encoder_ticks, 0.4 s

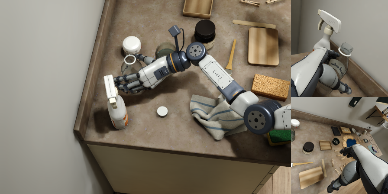R joints 111 15 -78 93 -105 98 -104, 457 24 342, 0 0 -100, 100 0 0, 96, tips 15 -12 123, 21 106 124, 4 106 125, -13 107 122, -28 104 102. L joints 40 26 -22 57 -36 -67 149, 621 464 103, 81 35 -46, 35 -93 -9, 96, tips 15 9 124, 21 -103 125, 4 -104 126, -13 -104 122, -27 -101 104. Torso joints 620. Camera 58 736 1080, 41 -23 -88, -60 -80 -7
3316,2218,1160,3109,857,3168,860,96,15,-12,123,21,106,124,4,106,125,-13,107,122,-28,104,102,2500,2342,1801,2698,1635,1288,3741,96,15,9,124,21,-103,125,4,-104,126,-13,-104,122,-27,-101,104,620

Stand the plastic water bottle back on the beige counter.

3317,2218,1161,3109,858,3168,861,96,15,-12,123,21,106,124,4,106,125,-13,107,122,-28,104,102,2374,2392,1843,2967,1671,1158,3661,96,15,12,123,21,-106,124,4,-106,126,-13,-106,122,-28,-104,102,620
